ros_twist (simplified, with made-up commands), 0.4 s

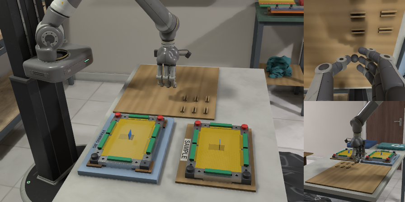R 550 203 87, 0 0 -100, 20 -98 0, 20, tips 0 -21 175, 30 19 177, 0 22 178, -30 19 177. Camera 1164 -1023 782, -43 75 -50, 88 48 -5

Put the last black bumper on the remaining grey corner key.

twist: {linear: {x: 0.060, y: -0.201, z: 0.078}, angular: {x: -0.02, y: -0.01, z: -0.70}}
gripper: {position: 0.005}
thumb: {thumb_x: 0.000, thumb_y: 0.000, thumb_z: 0.000}
index: {index_x: 0.000, index_y: 0.000, index_z: 0.000}
middle: {middle_x: 0.000, middle_y: 0.000, middle_z: 0.000}
ring: {ring_x: 0.000, ring_y: 0.000, ring_z: 0.000}
